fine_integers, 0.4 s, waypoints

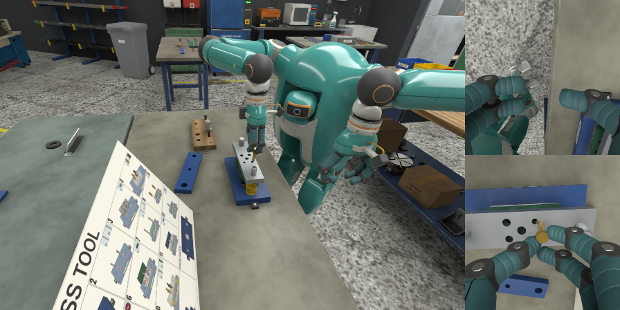R 407 72 156, 0 2 -100, 43 90 2, 0, tips 0 -10 145, 12 12 147, -12 1 144. L 348 330 176, 0 -1 -100, 89 -45 0, 30, tips 0 24 130, 12 -23 131, -12 -23 131. Base. Camera 834 517 553, -51 -65 -57, -80 60 3
40702,7205,15624,-6873,-30596,-287,0,0,-995,14509,1152,1180,14697,-1152,121,14414,34759,33044,17582,26698,16504,-88,2995,0,2388,12973,1151,-2309,13080,-1151,-2326,13110,0,0,0

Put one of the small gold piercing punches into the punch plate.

40360,6214,15155,-6839,-30401,-1144,0,0,-340,14217,1152,240,14315,-1151,93,14385,34753,32994,17597,26703,16507,-83,3000,0,2435,12966,1151,-2346,13087,-1151,-2388,13097,5,2,-1
